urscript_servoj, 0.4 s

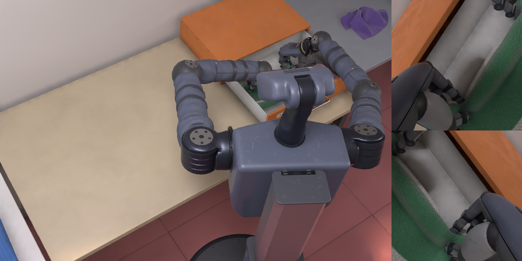R joints 66 25 -67 46 91 -54 -44, 700 -170 49, 0 0 -100, 59 81 0, 7, tips 14 25 124, 17 49 125, 6 44 65, -10 42 57, -22 40 52. L joints 81 7 -108 76 46 -70 90, 610 -15 49, -1 7 -100, -99 -11 0, 7, tips 16 -26 125, 17 -50 125, 6 -44 65, -10 -42 57, -22 -41 52. Torso joints 698. Base. Camera -746 340 1615, 59 -7 -80, -6 -100 4
servoj([1.1467, 0.4282, -1.1729, 0.8085, 1.5908, -0.9498, -0.7745]) # right
rq_move(237) # right
set_thumb([0.014, 0.025, 0.124]) # right
set_index([0.017, 0.049, 0.125]) # right
set_middle([0.006, 0.044, 0.065]) # right
set_ring([-0.010, 0.042, 0.057]) # right
set_little([-0.022, 0.040, 0.052]) # right
servoj([1.4190, 0.1185, -1.8775, 1.3314, 0.8048, -1.2217, 1.5773]) # left
rq_move(237) # left
set_thumb([0.016, -0.026, 0.125]) # left
set_index([0.017, -0.050, 0.125]) # left
set_middle([0.006, -0.044, 0.065]) # left
set_ring([-0.010, -0.042, 0.057]) # left
set_little([-0.022, -0.041, 0.052]) # left
set_torso([0.698])
set_base([0.000, 0.000, 0.0000])

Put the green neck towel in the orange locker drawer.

servoj([1.1526, 0.4307, -1.1719, 0.8152, 1.5888, -0.9562, -0.7680]) # right
rq_move(124) # right
set_thumb([0.015, 0.004, 0.124]) # right
set_index([0.015, 0.090, 0.125]) # right
set_middle([0.006, 0.043, 0.074]) # right
set_ring([-0.010, 0.041, 0.065]) # right
set_little([-0.021, 0.039, 0.059]) # right
servoj([1.4259, 0.1217, -1.8717, 1.3389, 0.8093, -1.2284, 1.5732]) # left
rq_move(129) # left
set_thumb([0.014, -0.004, 0.124]) # left
set_index([0.015, -0.090, 0.125]) # left
set_middle([0.006, -0.043, 0.075]) # left
set_ring([-0.010, -0.040, 0.065]) # left
set_little([-0.021, -0.039, 0.059]) # left
set_base([0.000, 0.000, -0.0004])
